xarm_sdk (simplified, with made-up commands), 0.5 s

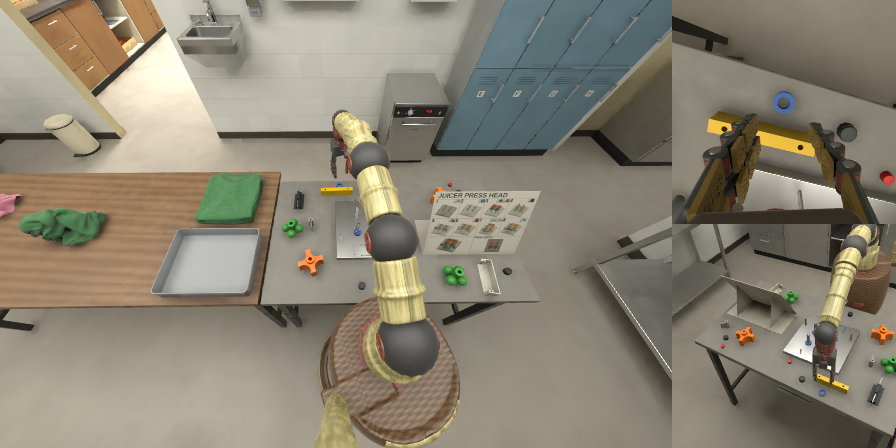R 834 -177 922, -1 1 -100, -4 -100 -1, 54. Base. Camera 48 163 1740, 51 -20 -84, -37 -93 0
arm.set_servo_cartesian([834.1, -177.3, 921.9, -179.6, 0.8, -2.1])
arm.set_gripper_position(347)
base.move(0.0, 0.0, 0.0)

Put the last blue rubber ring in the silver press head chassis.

arm.set_servo_cartesian([846.0, -173.3, 852.8, -179.5, -0.1, -9.8])
